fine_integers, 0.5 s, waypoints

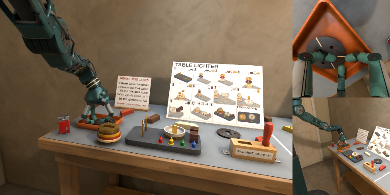R 591 -55 4, 0 6 -100, 5 100 6, 25, tips 0 -23 135, 17 10 136, -17 10 136. Base. Camera -139 -226 300, 97 -5 -24, -4 -100 4
59149,-5525,449,851,31357,963,2494,0,-2312,13532,1721,994,13583,-1674,966,13583,0,0,0

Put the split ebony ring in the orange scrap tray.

59145,-5564,452,848,31360,959,2940,0,-2648,13479,1935,1102,13582,-1882,1071,13576,-37,0,7
